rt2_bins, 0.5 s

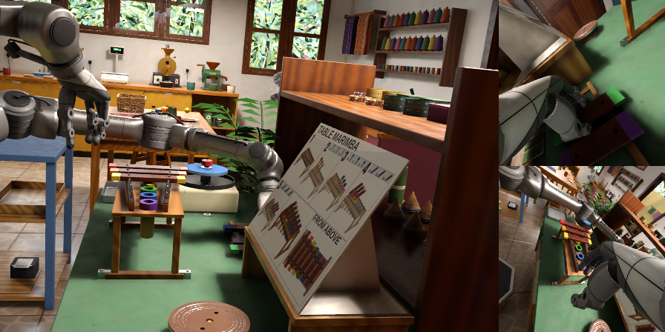R 504 58 336, -1 -1 -100, -8 100 -1, 50, tips 13 18 134, 25 84 135, 7 84 135, -11 44 71. L 724 510 28, 0 0 -100, -58 82 0, 31, tips 15 -27 134, 25 -75 135, 6 -74 135, -11 -43 67. Base. Camera 1225 -682 521, -42 88 -21, 89 44 9

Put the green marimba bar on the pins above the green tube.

0 128 128 128 128 128 128 133 128 128 128 128 128 128 128 128 128 128 128 128 126 127 149 128 128 128 215 127 129 128 128 129 127 128 128 128 128 127 124 128 128 128
